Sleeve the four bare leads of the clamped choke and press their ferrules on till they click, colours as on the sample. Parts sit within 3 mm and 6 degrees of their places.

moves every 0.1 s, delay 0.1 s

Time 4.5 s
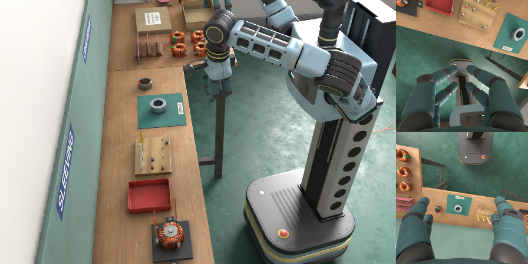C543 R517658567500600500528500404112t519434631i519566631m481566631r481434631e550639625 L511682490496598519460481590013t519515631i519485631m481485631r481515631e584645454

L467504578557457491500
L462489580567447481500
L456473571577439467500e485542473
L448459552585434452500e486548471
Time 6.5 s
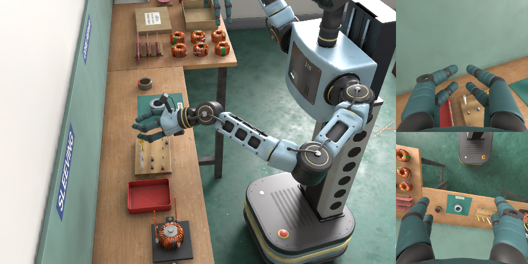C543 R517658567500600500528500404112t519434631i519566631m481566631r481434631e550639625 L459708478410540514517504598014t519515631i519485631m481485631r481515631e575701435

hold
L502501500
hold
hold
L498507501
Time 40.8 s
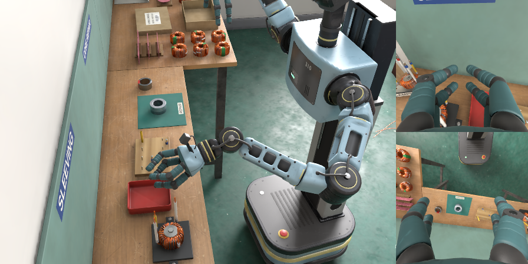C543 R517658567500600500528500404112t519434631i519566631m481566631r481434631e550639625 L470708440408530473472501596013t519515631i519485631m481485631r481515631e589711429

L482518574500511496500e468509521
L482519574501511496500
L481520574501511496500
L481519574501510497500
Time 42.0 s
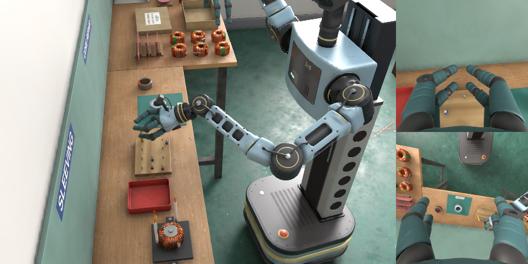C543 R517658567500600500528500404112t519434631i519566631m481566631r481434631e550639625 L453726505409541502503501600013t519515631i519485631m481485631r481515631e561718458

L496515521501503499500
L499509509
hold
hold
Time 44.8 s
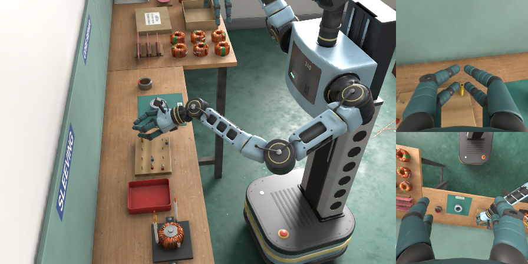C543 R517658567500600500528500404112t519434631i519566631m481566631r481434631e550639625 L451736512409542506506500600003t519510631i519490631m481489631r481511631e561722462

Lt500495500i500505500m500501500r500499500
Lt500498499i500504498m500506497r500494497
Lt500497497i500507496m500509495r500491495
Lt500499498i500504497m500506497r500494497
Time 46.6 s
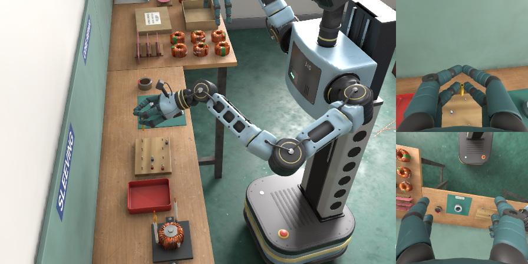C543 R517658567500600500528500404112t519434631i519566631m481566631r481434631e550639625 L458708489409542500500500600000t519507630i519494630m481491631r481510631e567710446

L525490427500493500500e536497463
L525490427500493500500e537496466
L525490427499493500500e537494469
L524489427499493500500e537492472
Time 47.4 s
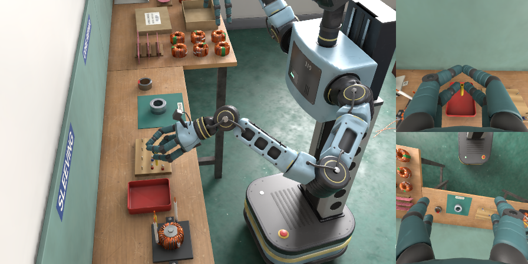C543 R517658567500600500528500404112t519434631i519566631m481566631r481434631e550639625 L472702447410542488487500599000t519507630i519494630m481491631r481510631e589707428

L525489428500493500500e533488485
L525489428500493500500
L525489428500493500500
L524492430499493500500
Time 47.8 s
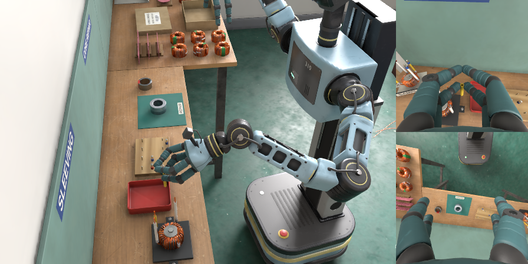C543 R517658567500600500528500404112t519434631i519566631m481566631r481434631e550639625 L479699424411542482479500598000t519507630i519494630m481491631r481510631e599703423

L522498436499493500500
L517509452
L512518469
L507518485500498500500
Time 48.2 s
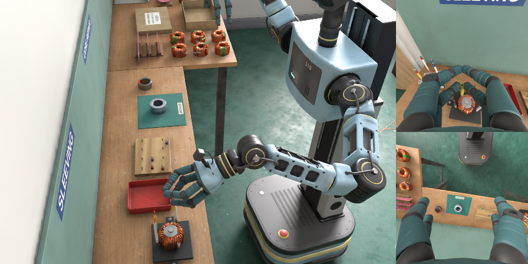C543 R517657566500600500528500404112t519434631i519566631m481566631r481434631e550639625 L485700404413542476473500596000t519507630i519494630m481491631r481510631e606702421

hold
L502505499
hold
hold
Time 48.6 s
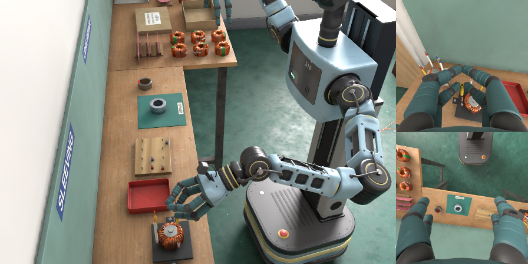C543 R517658567500600500528500404112t519434631i519566631m481566631r481434631e550639625 L486704403413542475472500596000t519507630i519494630m481491631r481510631e607703421

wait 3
L500499502
L500499503
hold
hold
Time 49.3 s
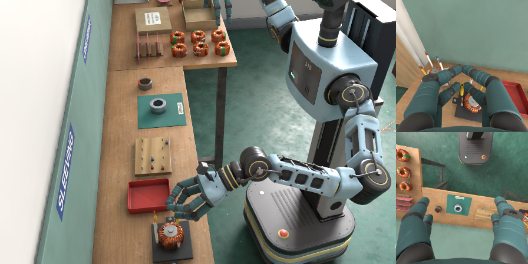C543 R517658567500600500528500404112t519434631i519566631m481566631r481434631e550639625 L486704403413542475472500596000t519507630i519494630m481491631r481510631e607703421

hold
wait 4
L501507501
L501514501500500501500
L501519501
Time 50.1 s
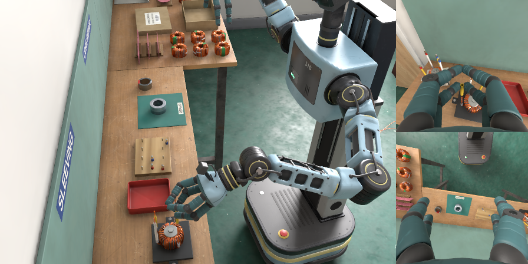C543 R517658567500600500528500404112t519434631i519566631m481566631r481434631e550639625 L486705403413542475472500596000t519507630i519494630m481491631r481510631e607703421

L501519502
L501519502
L501521501
L501529501
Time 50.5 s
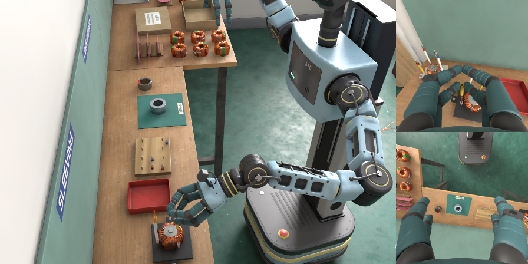C543 R517658567500600500528500404112t519434631i519566631m481566631r481434631e550639625 L486712403412541475472500596000t519507630i519494630m481491631r481510631e609705421

L501537501e504505500
L501541501
L501538501m500505498
L501527501t500501500i500500499m500503499r500497499
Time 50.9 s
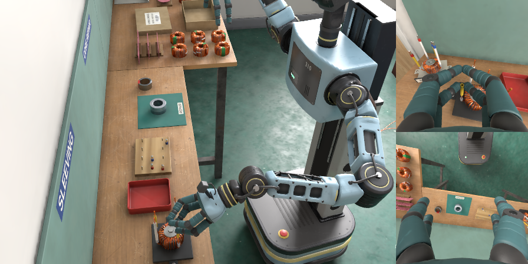C543 R517658567500600500528500404112t519434631i519566631m481566631r481434631e550639625 L486723403412541475472500596000t519507630i519494630m481491631r481510631e610707421

Lt500505501i500495501m500498500r500502500
L501506501t500507501i500492501m500495500r500505500
Lt500506501m500495500r500505500
Lt500504500m500496500
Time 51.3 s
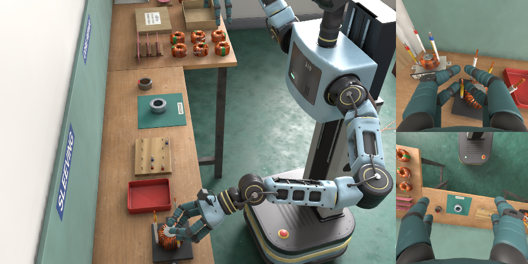C543 R517657567500600500528500404112t519434631i519566631m481566631r481434631e550639625 L486727403412541475472500596009t519513631i519487631m481487631r481514631e611708422

hold
Li500499500
Li500499500
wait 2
L513499506
L526499512
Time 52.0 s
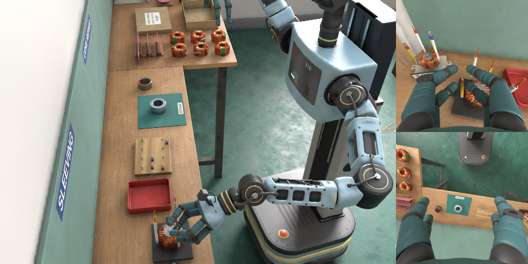C543 R517658567500600500528500404112t519434631i519566631m481566631r481434631e550639625 L486727403413541475472500596014t519515631i519485631m481485631r481516631e611707422

L537500527
L540500542500501500500
L527502558500504500500
L511504568500507500500
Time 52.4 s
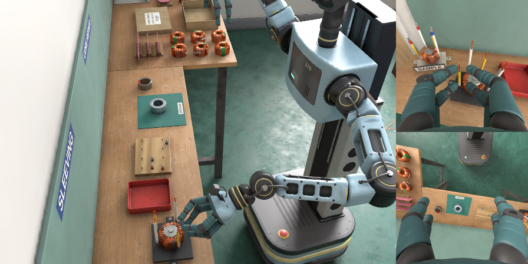C543 R517657566500600500528500404112t519434631i519566631m481566631r481434631e550639625 L496727411412541475472500596014t519515631i519485631m481485631r481516631e622703420

L494505574500509500500
L485505575501509500500
L480504576500509500500e465529507
L479504576500508500500e459529510
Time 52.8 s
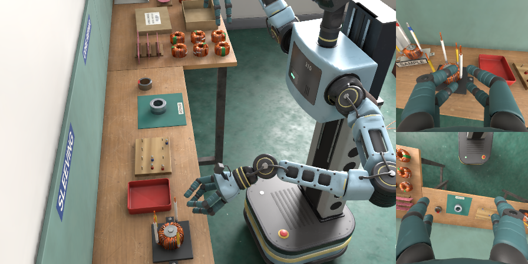C543 R517658567500600500528500404112t519434631i519566631m481566631r481434631e550639625 L495729433411541482480500598014t519515631i519485631m481485631r481516631e616708421

L479504576500508500500
L479505576500508500500
L478504576500508500500
L478505575500508500500
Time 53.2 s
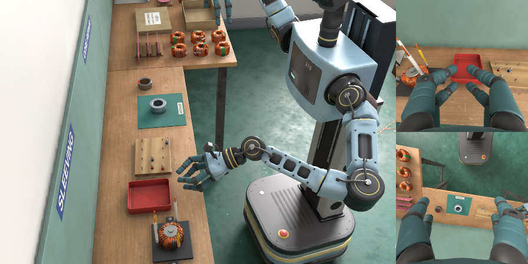C543 R517658567500600500528500404112t519434631i519566631m481566631r481434631e550639625 L488731456410542489488500599014t519515631i519485631m481485631r481516631e603718426

L478504575500508500500e451524528
L479504575500508500500e452520531
L479504575500508500500e452517535
L479504575500508500500e454515538
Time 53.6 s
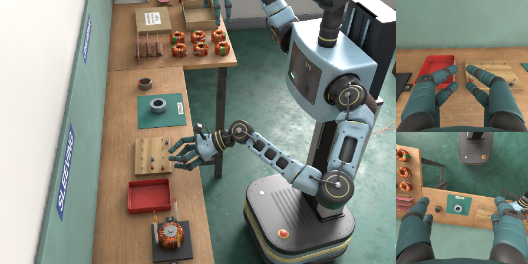C543 R517658567500600500528500404112t519434631i519566631m481566631r481434631e550639625 L481733479409542497496500600014t519515631i519485631m481485631r481516631e588725435

L479505575500508500500e456513541
L480506572500507500500e460510541
L484509558500506500500
L489512541
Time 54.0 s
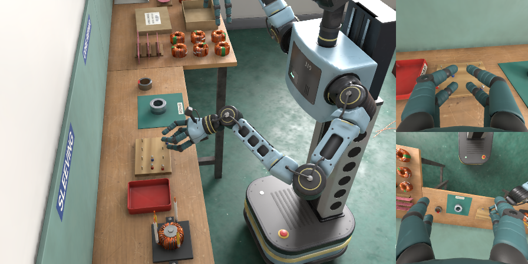C543 R517658567500600500528500404112t519434631i519566631m481566631r481434631e550639625 L474735504409542504505500600014t519515631i519485631m481485631r481516631e575729448

L494511523
hold
L500504504500501500500
L501501501
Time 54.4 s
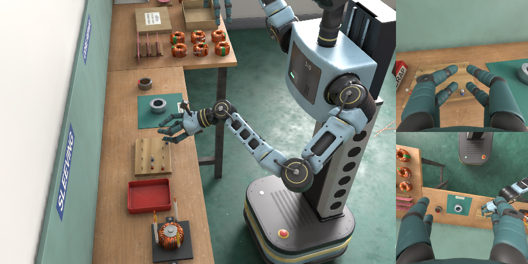C543 R517658567500600500528500404112t519434631i519566631m481566631r481434631e550639625 L472738509410542506506500600014t519515631i519485631m481485631r481516631e573730452

hold
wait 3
L501499499
L501499498
hold
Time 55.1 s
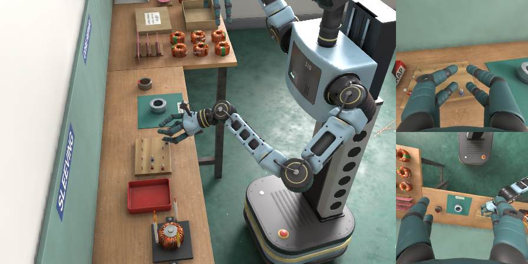C543 R517658567500600500528500404112t519434631i519566631m481566631r481434631e550639625 L472738509410542506507500600014t519515631i519485631m481485631r481516631e573730451

hold
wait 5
L502505500
L502511501
L502516501
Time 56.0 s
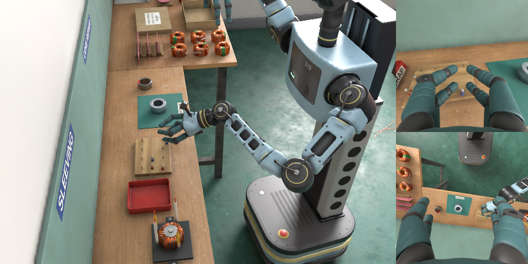C543 R517658567500600500528500404112t519434631i519566631m481566631r481434631e550639625 L472739509410542506507500600014t519515631i519485631m481485631r481516631e574731451

L501516500
L501512500
hold
hold
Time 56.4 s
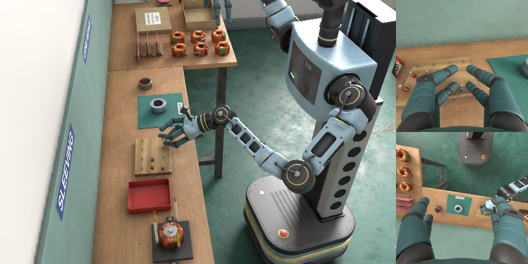C543 R517658567500600500528500404112t519434631i519566631m481566631r481434631e550639625 L473743509410542506507500600014t519515631i519485631m481485631r481516631e575733452

Lt500495500i500505500m500505500r500494500
hold
Lt500495500i500505500m500505500r500494500
Lt500495500i500505500m500505500r500494500
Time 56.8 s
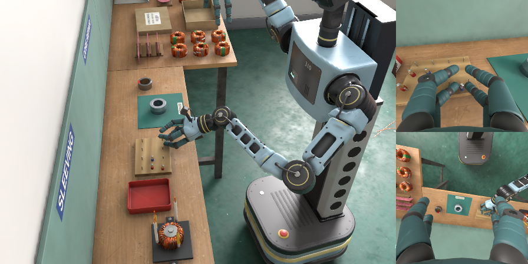C543 R517658567500600500528500404112t519434631i519566631m481566631r481434631e550639625 L473744509410542506507500600006t519511631i519489631m481488631r481511631e575733452

Lt500495500i500505500m500505500r500494500
Lt500495500i500505500m500501500r500499500
Lt500499499i500503498m500505497r500494497
Lt500497497i500507496m500510495r500490495
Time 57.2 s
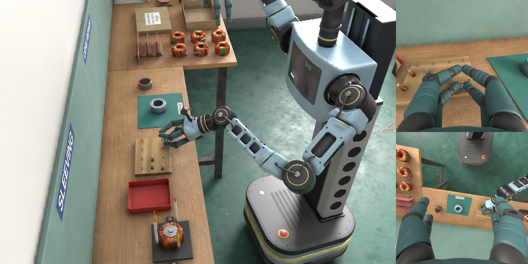C543 R517658567500600500528500404112t519434631i519566631m481566631r481434631e550639625 L473744509410542506507500600000t519506631i519493632m481489632r481509632e575733452

Lt500499498i500504497m500507497r500493497
hold
hold
L501488500
L501476497e495490496
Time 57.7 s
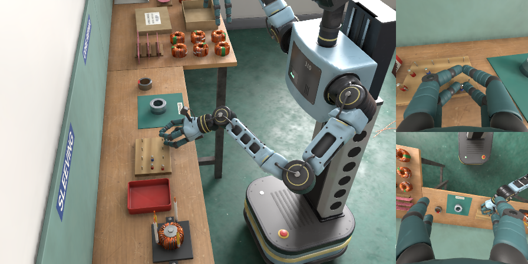C543 R517658567500600500528500404112t519434631i519566631m481566631r481434631e550639625 L473743509410542506507500600000t519507630i519494630m481490631r481508632e575733452

L501467485500498501500e496485490
L501465469500496501500e501482482
L500467452500493500500
L500471441500492500500
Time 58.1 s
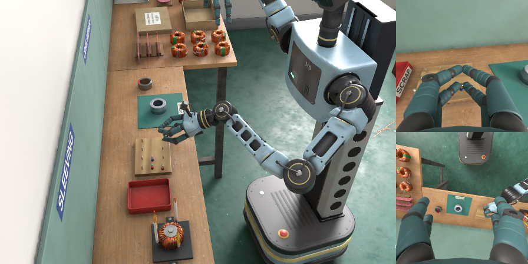C543 R517658567500600500528500404112t519434631i519566631m481566631r481434631e550639625 L472734502409542503504500600000t519507630i519494630m481490631r481508632e575728447

L500474434500491500500
L500476432500490500500e518483474
L500476432500490500500e517482476
L500476432500490500500e517481477
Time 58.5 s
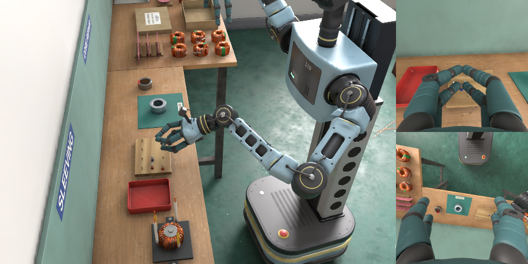C543 R517658567500600500528500404112t519434631i519566631m481566631r481434631e550639625 L472726482410542495494500600000t519507630i519494630m481490631r481508632e580723439

L500476432500490500500e516483480
L500477431500490500500e515483482
L500477431500490500500e514484484
L500476432500491501500e512484486
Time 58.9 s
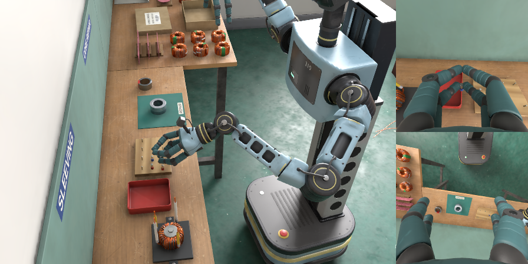C543 R517658567500600500528500404112t519434631i519566631m481566631r481434631e550639625 L471719460411542486484500599000t519507630i519494630m481490631r481508632e585717433

L500476432500490500500e511485488
L500476432500490500500e508485490
L500476432500490500500e506485492
L500477433499490500500e504487494
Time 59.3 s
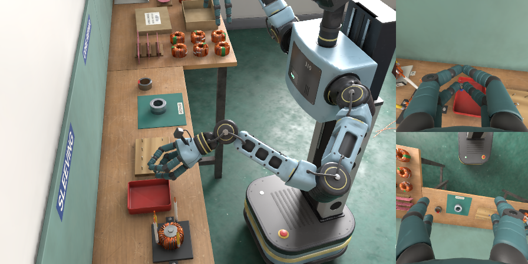C543 R517658567500600500528500404112t519434631i519566631m481566631r481434631e550639625 L471711437413543476473500596000t519507630i519494630m481490631r481508632e588713430

L500481435499491501500e503488495
L500489440499491501500
L500502456
L501514472500496500500
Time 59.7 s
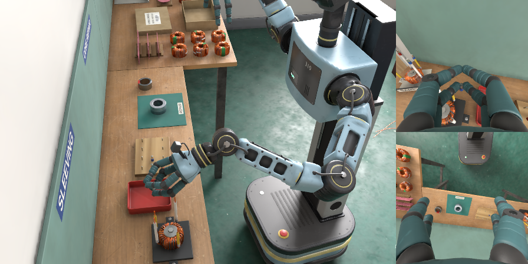C543 R517658567500600500528500404112t519434631i519566631m481566631r481434631e550639625 L470709419415542469465500594000t519507630i519494630m481490631r481508632e589710428

L501515487
hold
hold
hold
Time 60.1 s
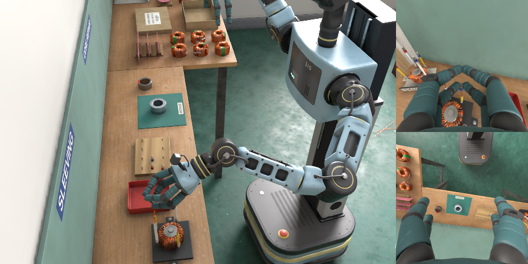C543 R517658567500600500528500404112t519434631i519566631m481566631r481434631e550639625 L470712417415542468464500593000t519507630i519494630m481490631r481508632e590711428

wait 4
L501499502
hold
hold
hold
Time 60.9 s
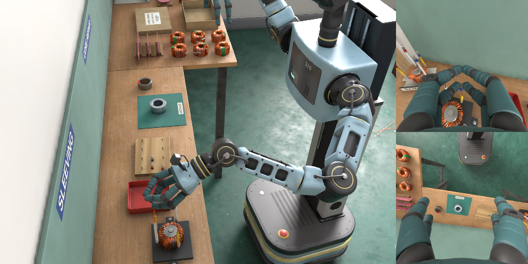C543 R517658567500600500528500404112t519434631i519566631m481566631r481434631e550639625 L470712417415542468464500593000t519507630i519494630m481490631r481508632e590711428

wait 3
L500506501
L500513501
L500517501
L501516500
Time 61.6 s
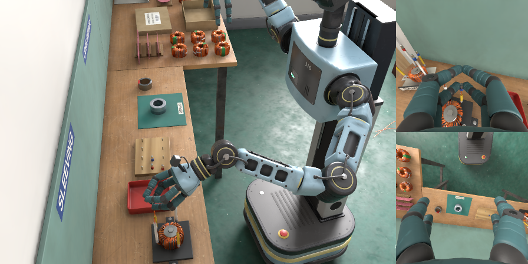C543 R517658567500600500528500404112t519434631i519566631m481566631r481434631e550639625 L470715417415542468464500593000t519507630i519494630m481490631r481508632e590712428

L501514500
L501513501
L501513501
L501512501i500502499
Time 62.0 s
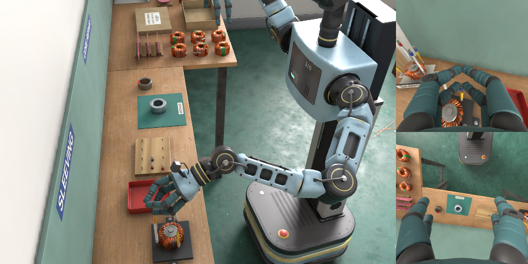C543 R517658567500600500528500404112t519434631i519566631m481566631r481434631e550639625 L470720417415542468464500593000t519507630i519494630m481490631r481508632e591714429

L501509501t500501500i500500499m500503498r500497498
Lt500505501i500495501m500499499r500503499
Lt500507501i500492501m500496500r500506500
Lt500506501m500495500r500506500
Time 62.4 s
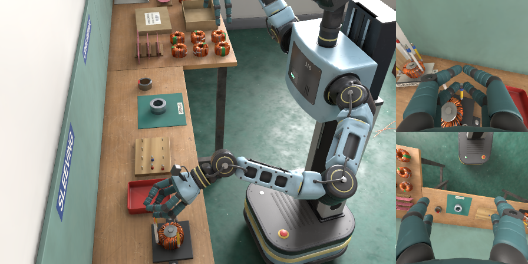C543 R517658567500600500528500404112t519434631i519566631m481566631r481434631e550639625 L470722417415542468464500593005t519511631i519490630m481488631r481511631e592715429

Lt500504500
Lm500498500
hold
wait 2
L501490501
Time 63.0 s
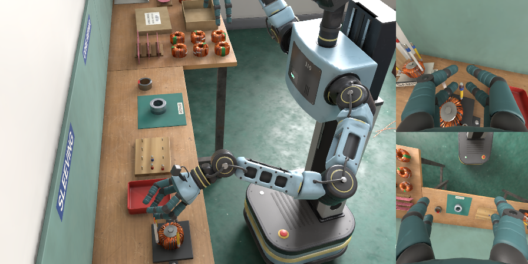C543 R517658567500600500528500404112t519434631i519566631m481566631r481434631e550639625 L470722417415542468464500593013t519515631i519485631m481485631r481515631e592715429

L501483501
L500481505500503501500
L499486508500505501500e499493498
L498493510500507500500
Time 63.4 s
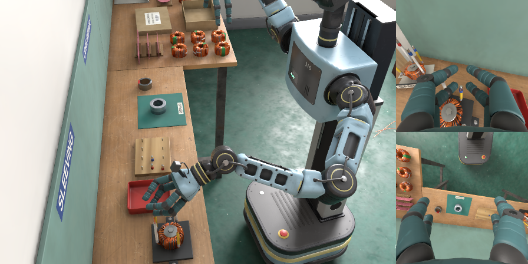C543 R517658567500600500528500404112t519434631i519566631m481566631r481434631e550639625 L470717418414542470467500594013t519515631i519485631m481485631r481515631e591713428

L498499509500507500500
L498505507
L499509504500503500500
L499512502
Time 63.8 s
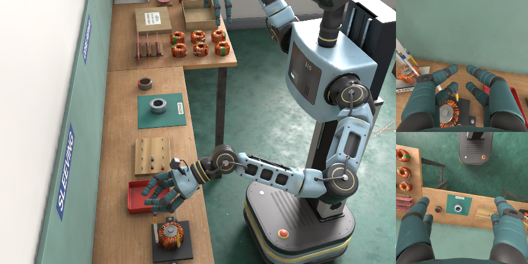C543 R517657567500600500528500404112t519434631i519566631m481566631r481434631e550639625 L469718420413542475472500596013t519515631i519485631m481485631r481515631e591713428

L500515501
L499520500
L498523500
L497523499
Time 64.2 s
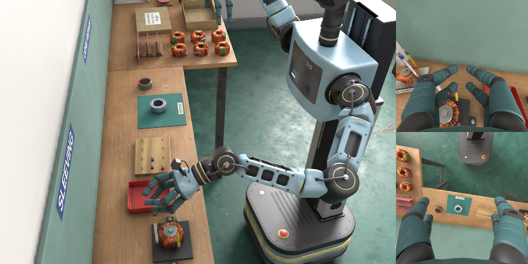C543 R518657567500600500528500404112t519434631i519566631m481566631r481434631e550639625 L469719421412540474472501596013t519515631i519485631m481484630r481515631e592714428

Lm500501501
hold
hold
L499509499
L500495501
